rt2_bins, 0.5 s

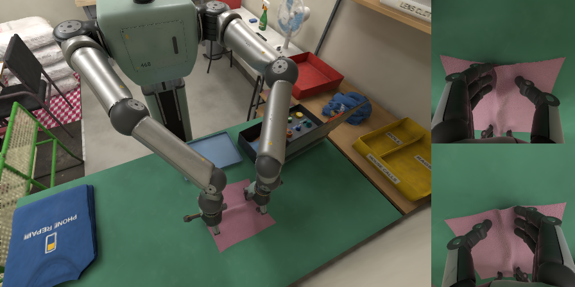R 627 11 22, -2 0 -100, -100 0 2, 40, tips 0 -29 145, 23 28 146, 0 28 146, -23 27 147. L 623 206 21, -4 0 -100, 100 0 -4, 39, tips 0 30 145, 23 -27 146, 0 -27 146, -23 -27 146. Base. Camera 828 -50 820, -55 21 -81, 36 93 0

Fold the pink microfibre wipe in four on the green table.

0 128 128 124 128 128 128 174 128 128 128 128 128 128 128 128 128 128 128 128 128 128 123 128 128 128 175 128 128 128 128 126 128 128 127 128 128 126 128 128 128 128
